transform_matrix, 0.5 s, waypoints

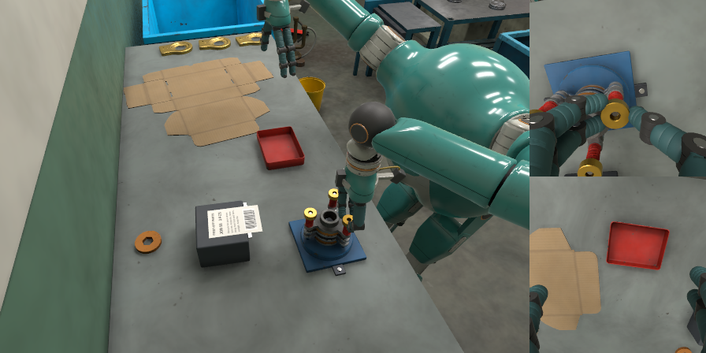R 400 -259 271, 0 0 -100, 0 100 0, 126, tips 0 -75 146, 12 74 147, -12 74 147. L 430 172 123, 1 1 -100, 37 93 1, 18, tips 0 17 145, 12 -17 146, -12 -18 147. Base. Camera 772 549 715, -27 -66 -70, -92 40 -1
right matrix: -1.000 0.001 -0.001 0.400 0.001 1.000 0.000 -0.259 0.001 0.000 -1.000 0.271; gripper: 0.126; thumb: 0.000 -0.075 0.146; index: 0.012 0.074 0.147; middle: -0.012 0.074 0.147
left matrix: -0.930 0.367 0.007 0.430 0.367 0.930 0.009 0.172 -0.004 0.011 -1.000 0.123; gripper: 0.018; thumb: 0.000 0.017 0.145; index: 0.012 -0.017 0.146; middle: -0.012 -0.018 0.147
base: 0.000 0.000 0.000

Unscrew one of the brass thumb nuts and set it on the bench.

right matrix: -1.000 0.001 0.000 0.400 0.001 1.000 0.000 -0.259 0.000 0.000 -1.000 0.272
left matrix: -0.401 0.916 0.008 0.430 0.916 0.401 0.006 0.171 0.002 0.010 -1.000 0.123; gripper: 0.032; thumb: 0.000 0.026 0.145; index: 0.012 -0.023 0.146; middle: -0.012 -0.024 0.147
